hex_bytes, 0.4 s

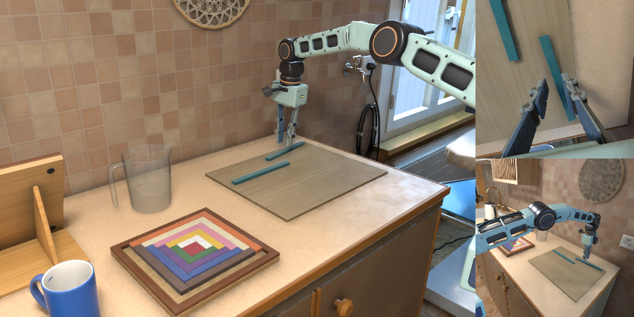R 144 448 1224, -5 100 8, -69 -9 71, 26. Base. Camera 513, -1 39 92, 100 1 0

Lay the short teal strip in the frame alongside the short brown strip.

71B83C87B80A804759CF3800800800
